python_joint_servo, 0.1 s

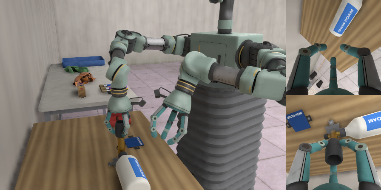R joints 100 10 -115 76 -99 84 -171, 558 -30 996, 0 0 -100, 88 48 0, 34, tips 0 -24 146, 22 13 146, -22 13 146. L joints 85 49 -81 121 -152 105 -98, 540 224 1074, 50 0 -87, -62 -69 -36, 42, tips 0 29 146, 25 -14 147, -25 -14 147. Torso joints 445. Base. Camera 968 776 1433, -51 -80 -31, -84 54 -1
right.servo_j([1.741, 0.167, -1.999, 1.327, -1.722, 1.461, -2.983])
right.gripper.move(0.034)
right.move_thumb(0.000, -0.024, 0.146)
right.move_index(0.022, 0.013, 0.146)
right.move_middle(-0.022, 0.013, 0.146)
left.servo_j([1.480, 0.859, -1.410, 2.113, -2.649, 1.828, -1.717])
left.gripper.move(0.042)
left.move_thumb(0.000, 0.029, 0.146)
left.move_index(0.025, -0.014, 0.147)
left.move_middle(-0.025, -0.014, 0.147)
torso.move(0.445)
base.move(0.000, 0.000, 0.000)

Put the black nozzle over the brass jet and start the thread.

right.servo_j([1.738, 0.165, -2.007, 1.325, -1.716, 1.447, -2.980])
right.gripper.move(0.019)
right.move_thumb(0.000, -0.005, 0.138)
right.move_index(0.001, -0.001, 0.134)
right.move_middle(0.002, -0.001, 0.133)
left.servo_j([1.478, 0.859, -1.410, 2.111, -2.650, 1.826, -1.717])
left.move_middle(-0.025, -0.015, 0.147)
